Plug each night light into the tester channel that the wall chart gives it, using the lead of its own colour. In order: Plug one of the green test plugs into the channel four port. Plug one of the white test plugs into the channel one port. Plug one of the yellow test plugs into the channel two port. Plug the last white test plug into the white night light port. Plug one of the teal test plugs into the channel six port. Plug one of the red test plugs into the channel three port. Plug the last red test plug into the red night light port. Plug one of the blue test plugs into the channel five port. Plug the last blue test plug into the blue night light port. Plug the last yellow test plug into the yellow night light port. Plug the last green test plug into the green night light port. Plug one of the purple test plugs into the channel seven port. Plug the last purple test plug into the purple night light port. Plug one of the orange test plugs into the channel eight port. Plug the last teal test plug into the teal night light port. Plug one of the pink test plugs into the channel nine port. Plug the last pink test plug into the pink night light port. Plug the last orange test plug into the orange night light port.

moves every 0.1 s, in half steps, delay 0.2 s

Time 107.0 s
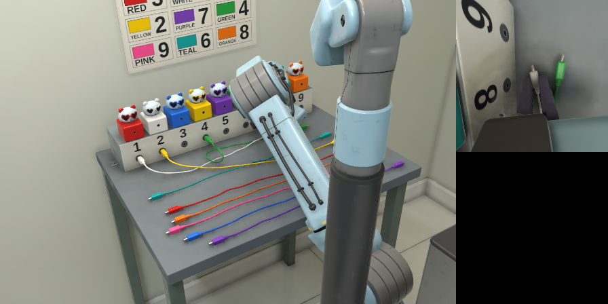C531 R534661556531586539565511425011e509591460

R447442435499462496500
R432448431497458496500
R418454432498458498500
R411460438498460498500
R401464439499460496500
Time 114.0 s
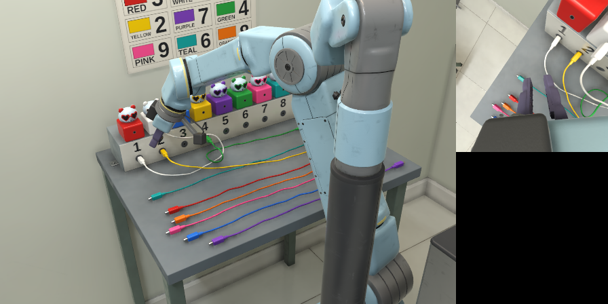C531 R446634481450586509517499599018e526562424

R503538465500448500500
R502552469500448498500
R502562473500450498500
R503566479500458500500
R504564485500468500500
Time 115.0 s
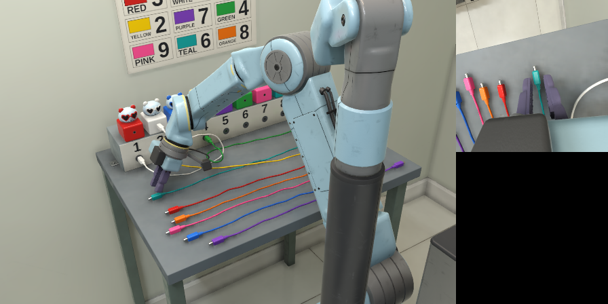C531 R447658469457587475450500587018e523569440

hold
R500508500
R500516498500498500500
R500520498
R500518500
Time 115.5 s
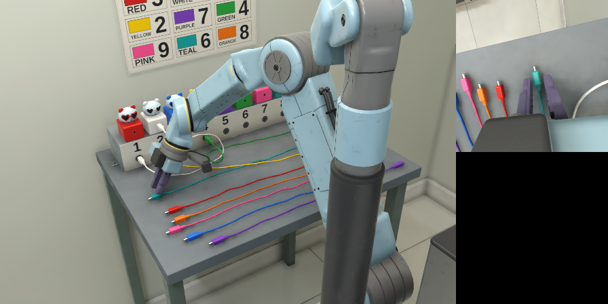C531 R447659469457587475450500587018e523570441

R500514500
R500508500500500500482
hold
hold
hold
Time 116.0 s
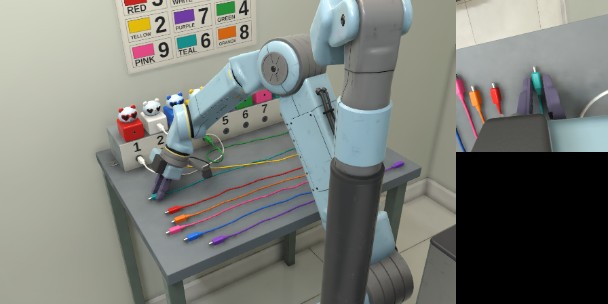C531 R447663469457587475449500586013e522571443

R500498500
R500484500500502500500
R502464500500504500500
R506434503500512500500
R512410511500524500500
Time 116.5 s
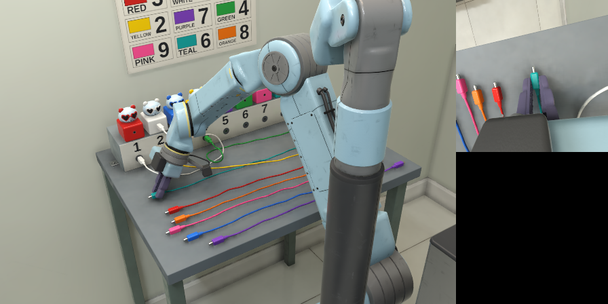C531 R447660469457587475450500587011e523571442

R525406523500534500500
R539420535500542500500
R553440547500546500500
R562462556500546500500
R567486563498544500500
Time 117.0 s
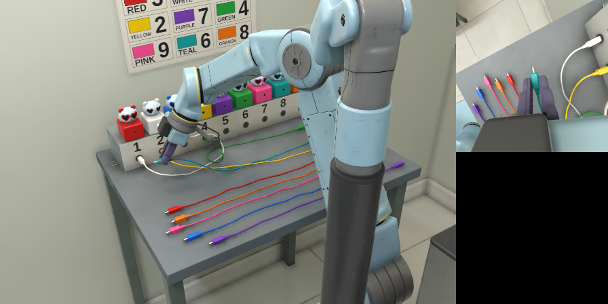C531 R453639475451587489478499597011e530563430

R574496569500546500500
R576504570500546498500
R574510569500544498500
R572514571500544500500
R570516569502544500500
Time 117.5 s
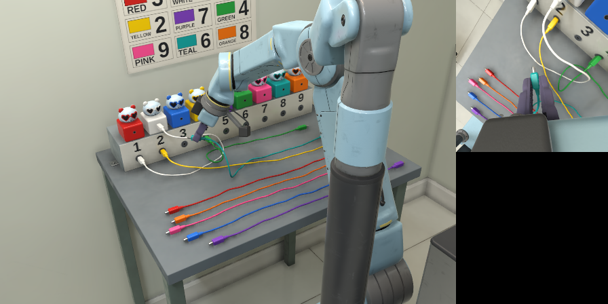C531 R472636493451587510520500598011e537560425

R566518570502546500500
R562520572500546500500
R563522576500546500500
R563524576500544500500e482516531
R561524576500542500500e479520535
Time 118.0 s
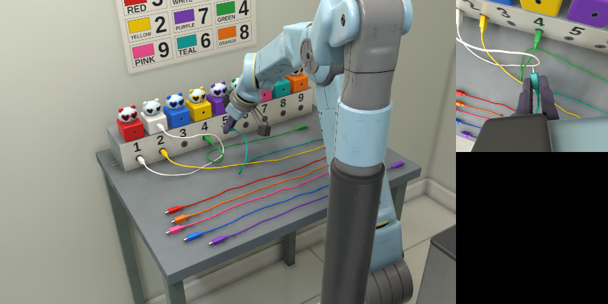C531 R490641513460587529559500581011e538561429

R555526575502542498500e479522539
R548524568502538498500e481522539
R536522556500528500500e483522537
R518518540500516500500
R502516528
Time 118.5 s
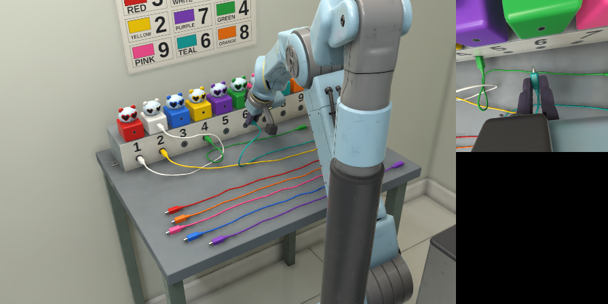C531 R505648532474587542585500553011e534566439

R496508515502502500500
hold
hold
hold
R494510497
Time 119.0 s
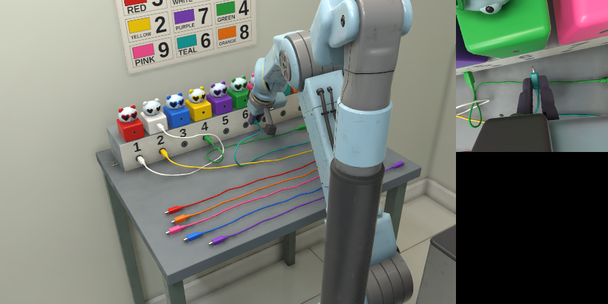C531 R506650538476586544587500549011e531570444

R490518497
R490524499498500500500
R495524505
R495522509
R495516511
R493508511
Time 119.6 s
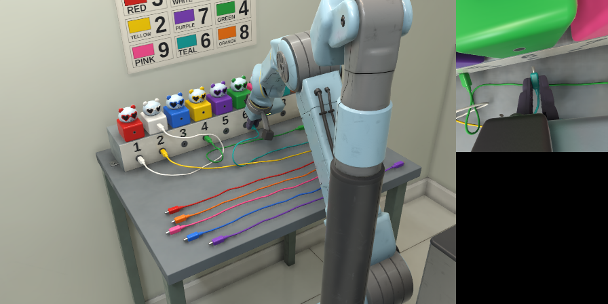C531 R504655538476587543587500549011e530571446

R494504513
R492502515
R490500515
R490502517
R489502520
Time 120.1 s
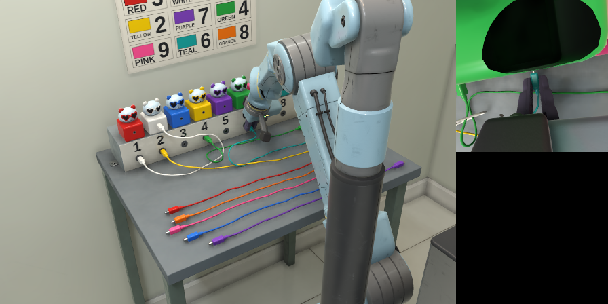C531 R502657541476587543587500549011e529573449

hold
hold
R497502505
R500502498
R499502496
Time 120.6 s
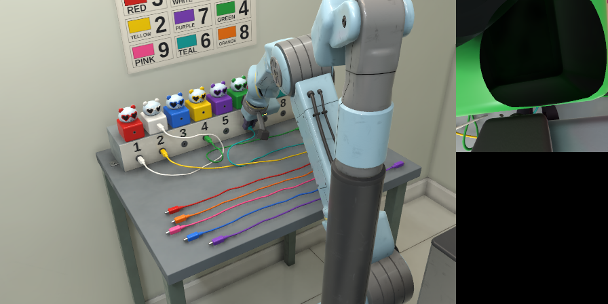C531 R502657542476587542588500548011e528575451

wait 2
R500500500500500500500
hold
R498500500
hold
R498500500500500500510
R500500500500500500507
hold
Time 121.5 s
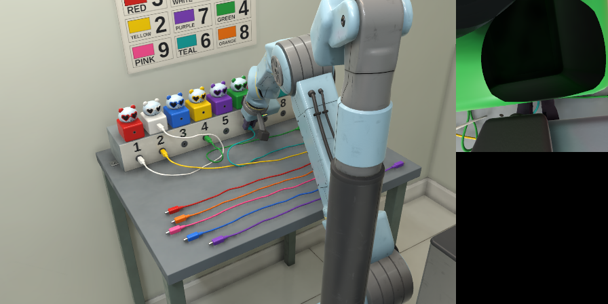C531 R502657542476587544588500548011e528574450

R500500500
R501494496
R504480487
R502464471500492500500
R492454453500480500500
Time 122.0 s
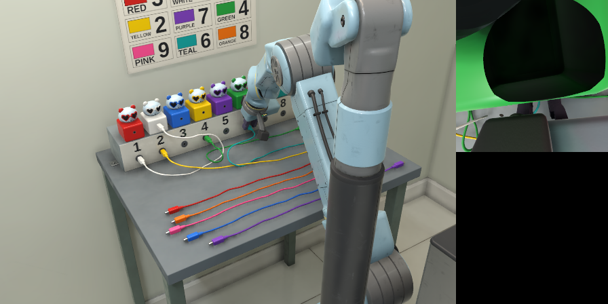C531 R501656542476587544588500548018e528574450

R479454434500468500500
R467458422500458500500
R458462411498452500500
R452466404498450500500
R448476402500452500500
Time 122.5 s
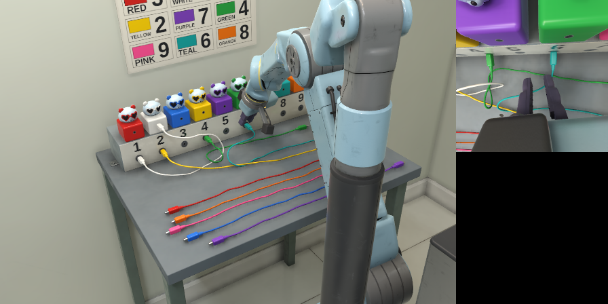C531 R498646528467587538575500566018e535566439

R446484400500452500500
R444492401498452500500
R444500403498452500500
R445508407498452502500
R445514407498450502500
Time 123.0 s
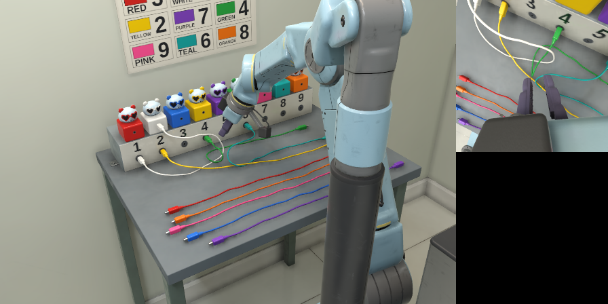C531 R484640501454587519538500593018e540560426

R445518409500450500500
R445524411500450500500
R446530413500450500500
R446536415500450500500
R449538420498454500500
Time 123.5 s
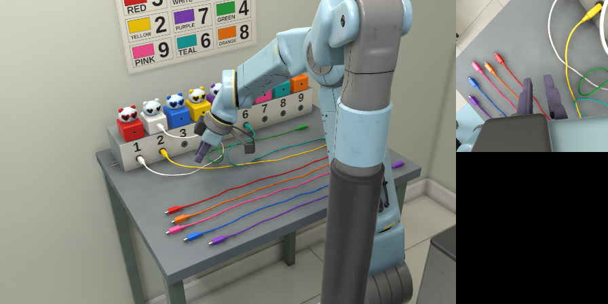C531 R470644476450587496493500600018e539559423

R459542433498462500500
R469540452500472500500
R482534474500486500500
R495526491500494500500
R500514498
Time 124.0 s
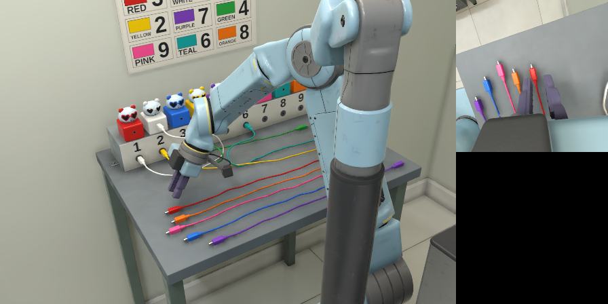C531 R459654456456587478455500590018e533562428

hold
hold
R504510499
R508520499e494502503
R506524499
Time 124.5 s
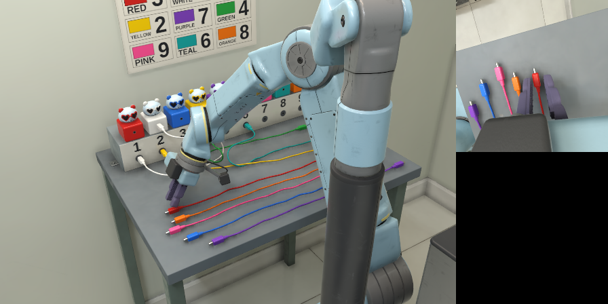C531 R458658455456587476453500588018e531563430

R502520500
R500512502
R500506500500500500482
hold
R500502500
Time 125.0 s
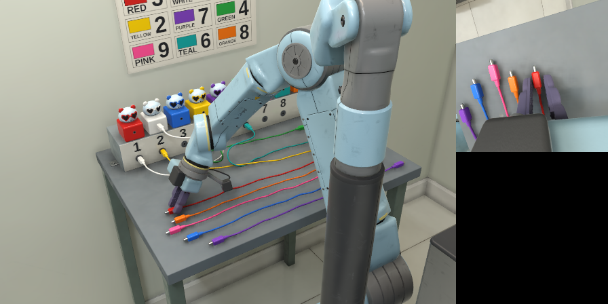C531 R459662455456587476453500588018e530564432

hold
R498498500
R500486500500502500500
R501468504500506500500
R502450518502518500500
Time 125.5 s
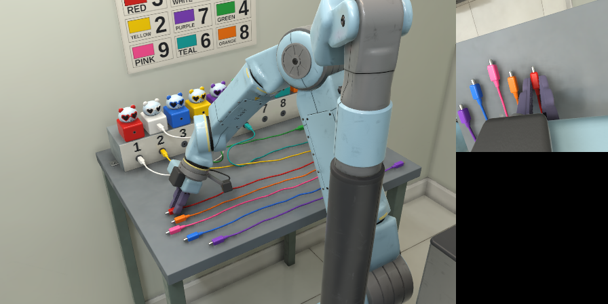C531 R459663455456587476453500588011e530564432

R502438532500530500500
R504432544500542500500
R505436554500548500500
R506440560500550500500
R507448566500548500500
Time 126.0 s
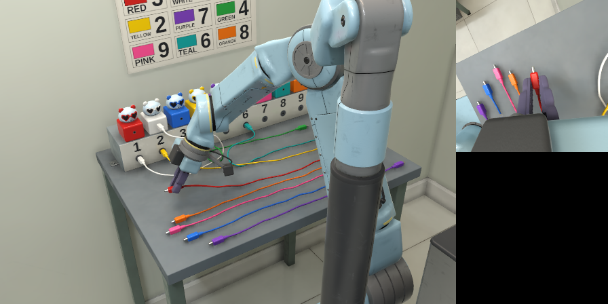C531 R459649461452587487473500596011e534560423

R506450572500550500500
R506454574500550500500
R507454578500550500500
R509456580500550500500
R509466580500550500500
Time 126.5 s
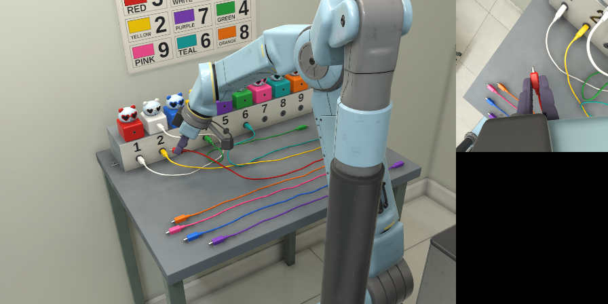C531 R461635479451587509519500598011e535558419

R509480578500550500500
R506506570500550500500
R505528564500552500500
R503552554500550500500
R503568548502548500500
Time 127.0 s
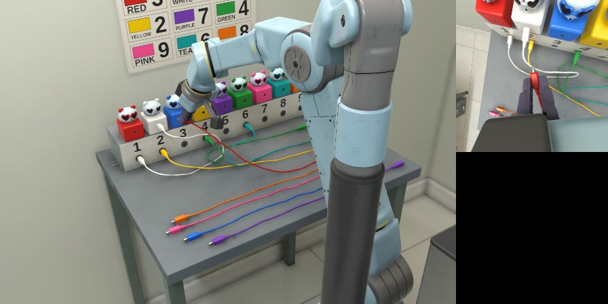C531 R463628500461587530562501578011e530561423

R499578536502538500500
R498574527500526500500
R498556516
R497538510500504500500
R499518504
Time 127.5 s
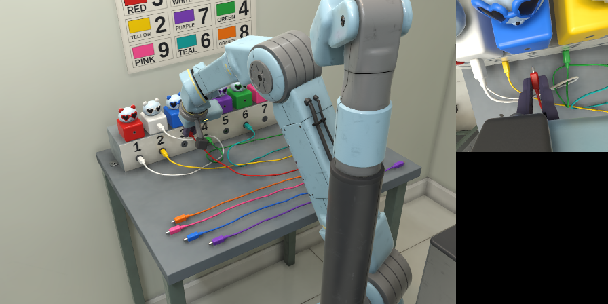C531 R463643512474587543586501551011e516567429

R500506500
hold
hold
R498508498502500500500
R495516497504500501500
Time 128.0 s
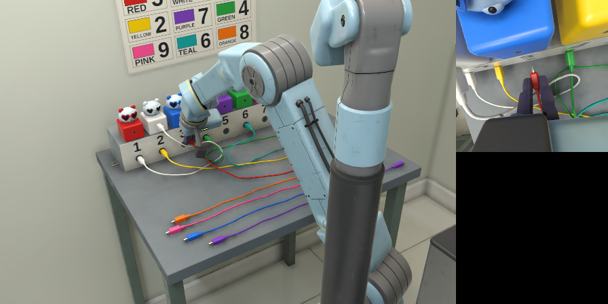C531 R462650513475587544588501548011e514569431

R494524499504500501500
R496524503
R495522507
R495516511
R494508513
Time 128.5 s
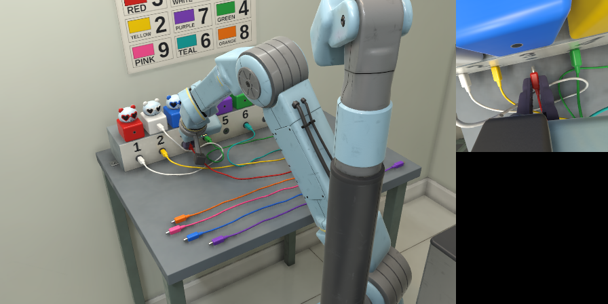C531 R461655513475585546588500548011e512570432

R492502515
R492500515
R492500515
R490500517
R491500519
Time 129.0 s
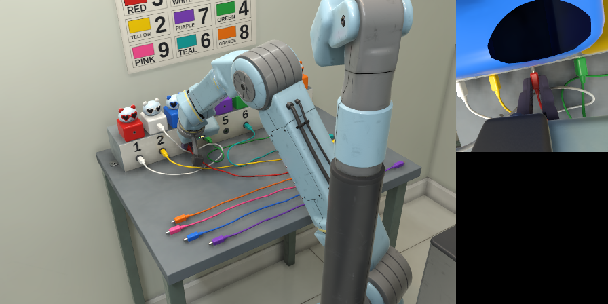C531 R460657516475586545588500548011e510572435

R490500517
hold
hold
R499500504
R502500498
hold
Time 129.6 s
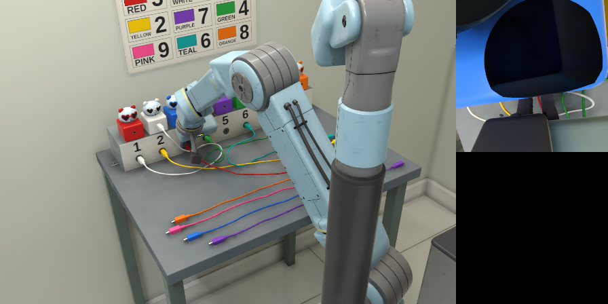C531 R459657518476586544588500548011e510574436

R502500498
hold
hold
R502500498500500498510
R502500498500500498507
hold
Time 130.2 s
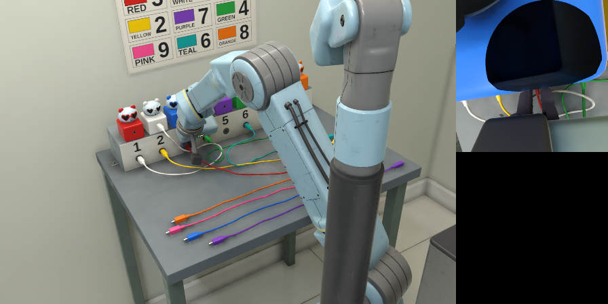C531 R459657518475585546588500548011e510573436

hold
R501492496
R505476489500502500500
R520464485500508500500
R544462486500516500500
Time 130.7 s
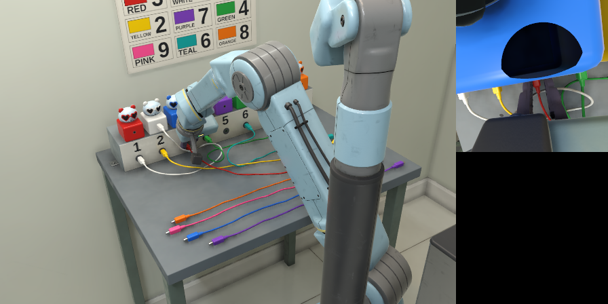C531 R459656517475585546588499548018e510573435

R571464490500528500500
R592472495500538500500
R607478499500544500500
R611482503498546500500
R614486505498548500500
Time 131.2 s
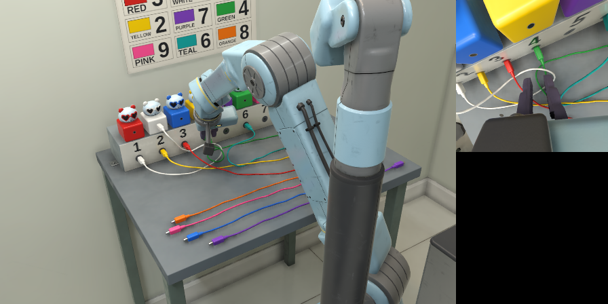C531 R476647515486585550596500526018e515567425

R610492505500546498500
R610492505500546498500
R610492507500546500500
R616496506498548500500
R614496507498546498500
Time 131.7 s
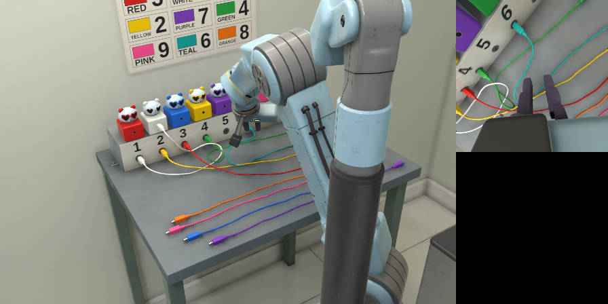C531 R507643516509586551599500483018e518563420

R614498507500546498500
R614500505500546500500
R616506504500546500500e490514530
R614512505500546500500
R610522505500544500500
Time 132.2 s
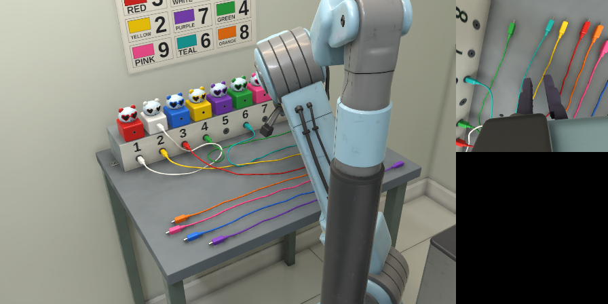C531 R538643518529586542582500443018e519564423

R614532505498544500500
R599540503498540500500
R581544503500532500500
R555542501500522500500
R528536500500512500500
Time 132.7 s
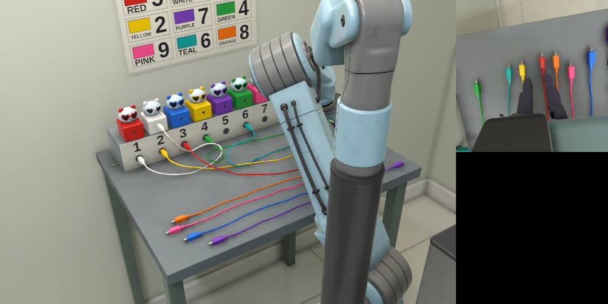C531 R566651520542587526553500415018e518570437

R508524501
R500510500
hold
hold
hold
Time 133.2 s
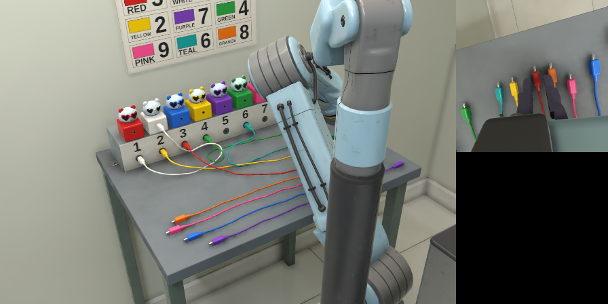C531 R572658520544587523547500411018e518575445

R498510500498502502500
R498520502
R500524502
R500520500500500502500
R500514500
R500508500500500500482
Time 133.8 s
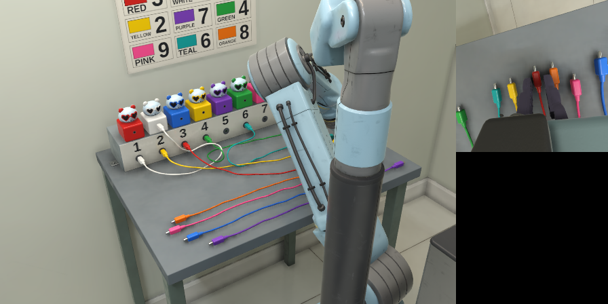C531 R572661520543587522546500411018e518576447

hold
hold
hold
R498496500
R496482501500498500500
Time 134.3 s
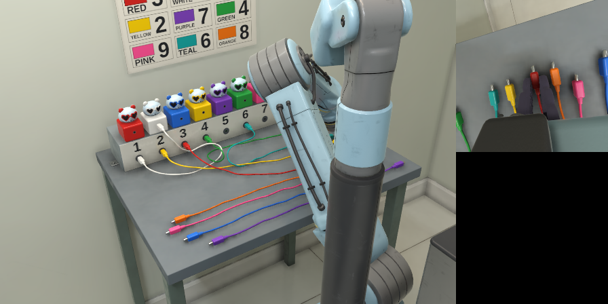C531 R572663520543587522546500411011e518576448

R490466497500496500500
R463448493500486500500
R430436489500474500500
R407436484500466498500
R391442483500460498500
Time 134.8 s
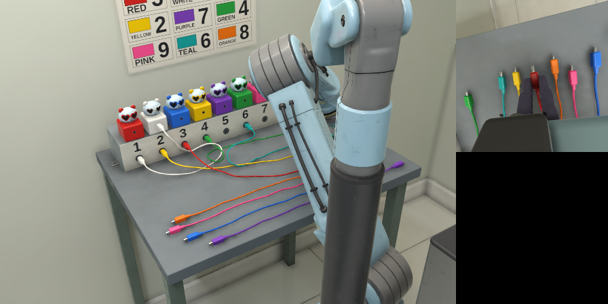C531 R566654519541587526552500415011e518573442

R384454480500460500500
R382462478500460500500
R378468478500460500500
R376474479500460500500
R378478476500462500500
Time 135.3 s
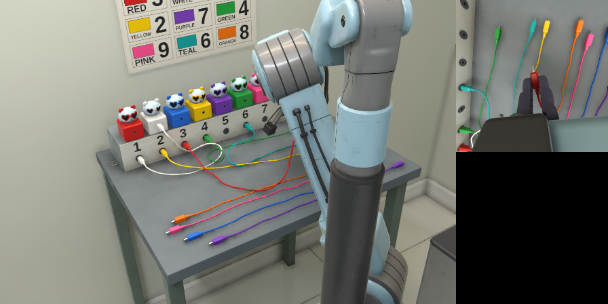C531 R536641513530587539580500440011e518564421

R375480475500460500500
R378482476500460500500
R376484477500460502500
R376484477500458502500
R378484478500458500500
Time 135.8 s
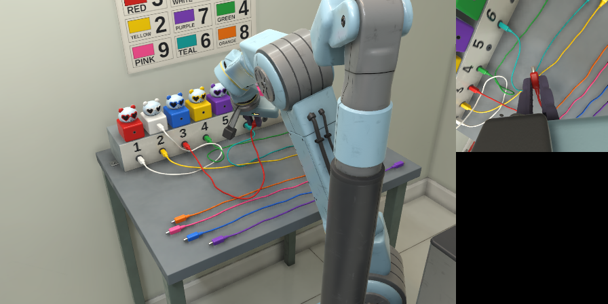C531 R503635506514587547596499473011e519561411

R378486478500458500500
R380488478500458500500
R380486478500460502500
R378488480500460502500
R380490482500460500500
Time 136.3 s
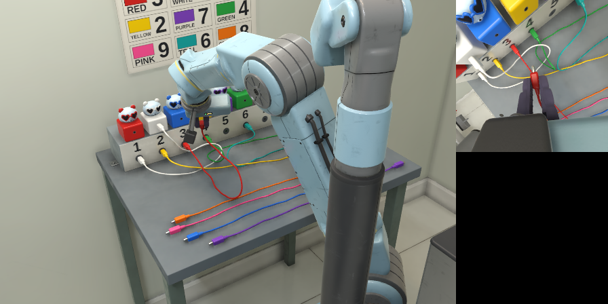C531 R469631500495587549599499512011e515563410

R381494484500460500500
R393498488500466502500
R417502497500476502500
R449508509500486502500
R472512516
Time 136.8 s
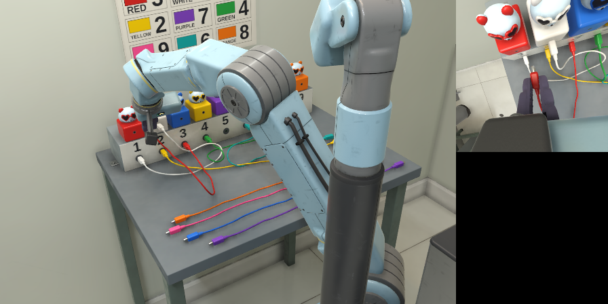C531 R439629495478587544590500544011e505568414

R491508511
hold
hold
hold
R500500502
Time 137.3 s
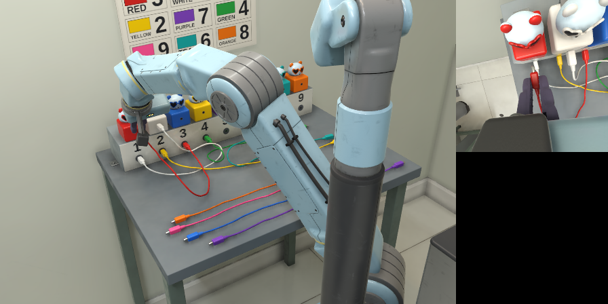C531 R433631497476587544588500548011e501571418

R500502502
R498508500500498498500
R498516500
R498524502
R497526505
R495522509e486510504
R495514511e486510504
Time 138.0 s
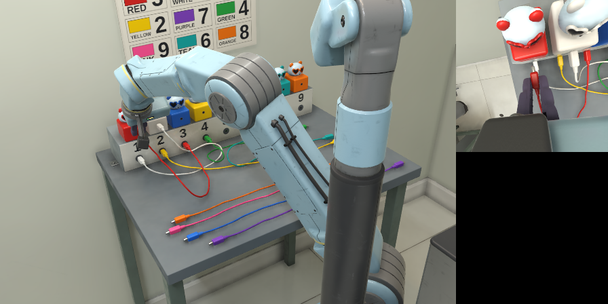C531 R433634498476587543587499549011e500572419

R493508511
R494504513
R492502515
R492502517
R491502519500500500500
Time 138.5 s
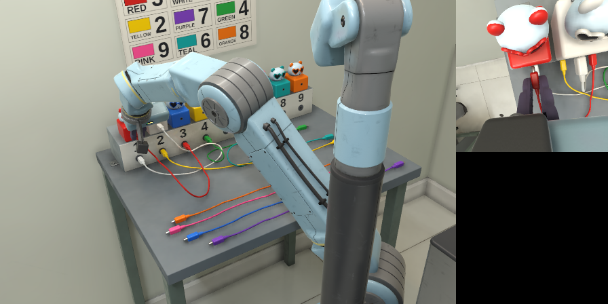C531 R431637500476587543587499549011e497575420

R491502521
R493502519
R494502515
hold
hold
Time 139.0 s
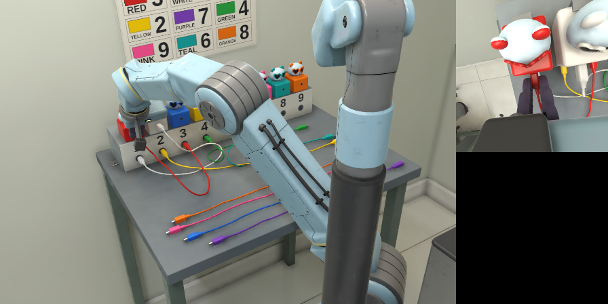C531 R430637502477588542588500548011e495577423

R499502506
R502502500
R504502497
hold
hold
R500500500500500500500
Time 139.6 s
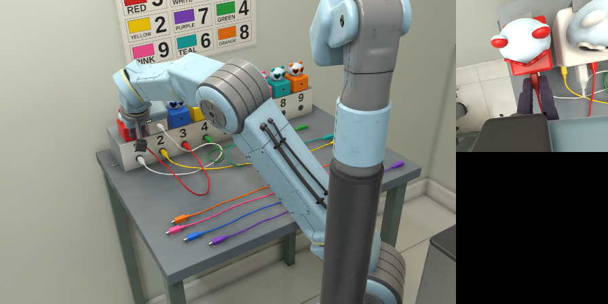C531 R430637502476587543587500549011e496576422

hold
hold
R500500500
R500500500500500500510
R500500500500500500507
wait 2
R500498500
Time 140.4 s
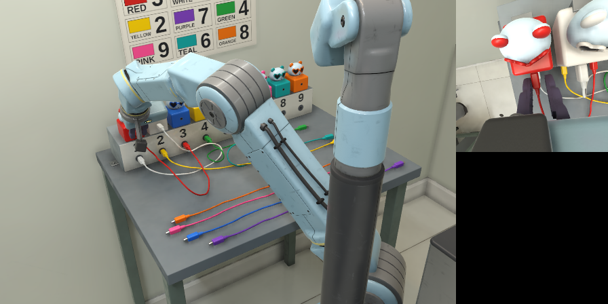C531 R430637502476587543587500549018e496576422

R503488494
R508476485
R516476470500490500500
R522484455498478500500
R532494441498466500500
